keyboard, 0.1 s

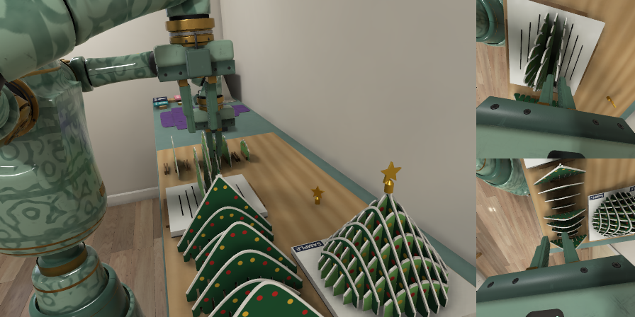R -69 134 490, -1 100 1, 96 1 28, 24. L -87 305 806, -2 100 -1, 97 2 26, 10. Base. Camera 472, -3 38 93, 100 8 0

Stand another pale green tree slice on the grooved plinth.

L> x1
